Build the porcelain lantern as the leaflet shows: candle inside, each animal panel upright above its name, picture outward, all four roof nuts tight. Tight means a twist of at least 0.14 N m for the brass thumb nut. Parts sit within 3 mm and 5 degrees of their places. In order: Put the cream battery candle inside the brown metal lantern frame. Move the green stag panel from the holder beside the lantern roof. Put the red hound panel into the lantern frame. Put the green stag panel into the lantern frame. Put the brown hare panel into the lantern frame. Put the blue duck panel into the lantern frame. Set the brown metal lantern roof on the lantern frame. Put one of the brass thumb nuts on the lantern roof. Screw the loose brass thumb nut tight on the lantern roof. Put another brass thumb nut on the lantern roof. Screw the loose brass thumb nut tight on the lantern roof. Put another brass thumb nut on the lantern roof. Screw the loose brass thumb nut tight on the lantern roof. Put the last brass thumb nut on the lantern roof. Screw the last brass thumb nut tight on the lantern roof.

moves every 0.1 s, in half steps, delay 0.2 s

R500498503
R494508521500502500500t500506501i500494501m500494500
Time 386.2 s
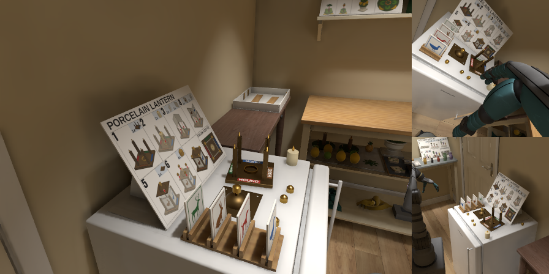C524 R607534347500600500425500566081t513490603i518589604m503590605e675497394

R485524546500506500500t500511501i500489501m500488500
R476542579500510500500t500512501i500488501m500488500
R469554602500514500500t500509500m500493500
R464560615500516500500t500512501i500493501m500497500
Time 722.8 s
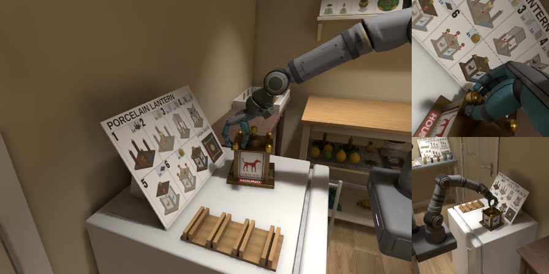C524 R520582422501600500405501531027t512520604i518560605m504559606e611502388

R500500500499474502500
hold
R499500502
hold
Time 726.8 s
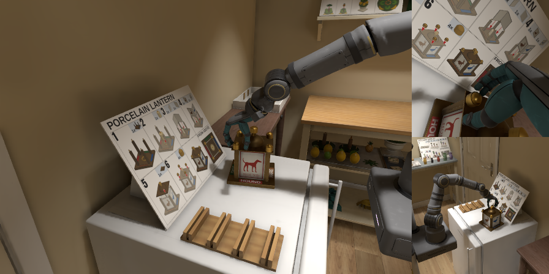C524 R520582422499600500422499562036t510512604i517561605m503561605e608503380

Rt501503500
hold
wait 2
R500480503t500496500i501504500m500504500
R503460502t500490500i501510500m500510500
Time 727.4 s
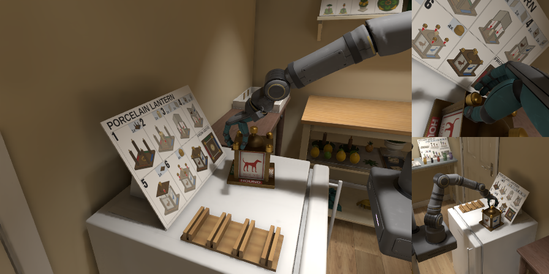C524 R520582422499600500422499562031t512518604i517561605m503561605e608503380

R520436503500494500500i500509500
R542426501500490500500
R566420502498482499500
R582420501498478499500
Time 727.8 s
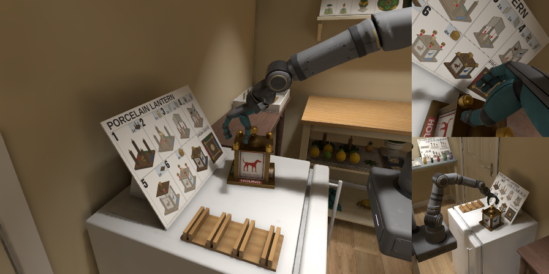C524 R522573422499600500420499560049t512509604i518570605m503570605e614500382

R592424501498474499500
R594428501500474500500
R582440501500478500500
R562454501500482497500
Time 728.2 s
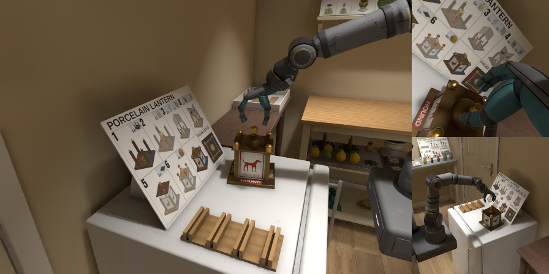C524 R537560422499600500413499549050t512508604i517571605m503571605e634496388

R536474502500490497500
R516488502
hold
hold
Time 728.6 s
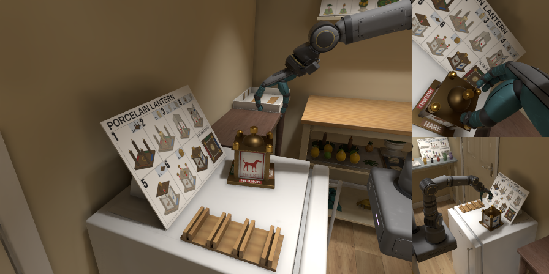C524 R545554423499600500409499542050t512508604i517571605m503571605e643496391

hold
hold
hold
hold
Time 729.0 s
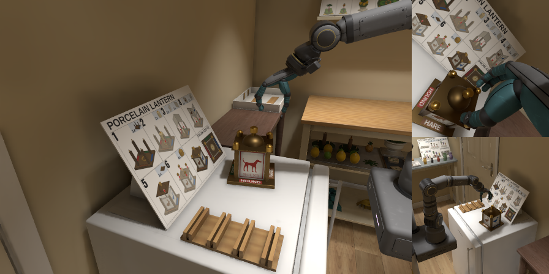C524 R545554423500600500409500542050t512508604i517571605m503571605e644496392

hold
hold
hold
hold
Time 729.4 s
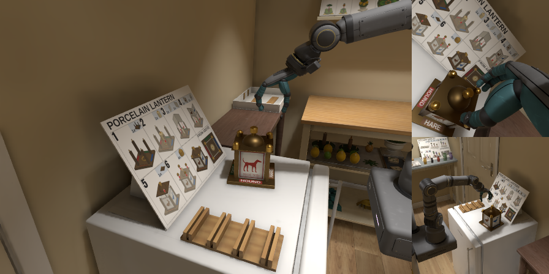C524 R545554423500600500409500542050t512508604i517571605m503571605e644496392

done
